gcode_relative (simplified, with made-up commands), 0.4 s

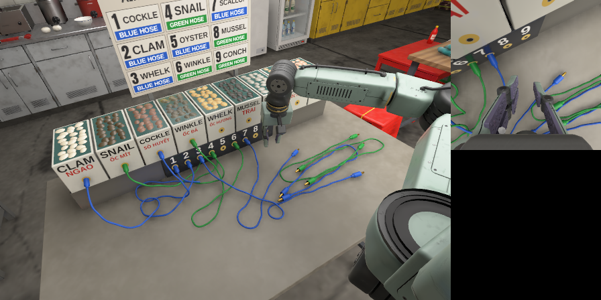R 711 -140 88, 19 -9 -98, -43 -90 0, 29. Base. Camera 213 267 608, 68 -31 -67, -47 -88 -6

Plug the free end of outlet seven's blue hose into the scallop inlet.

G91 G1 X-31.7 Y-59.3 Z-8.2 A0.6 B1.4 C-34.4 S28.9
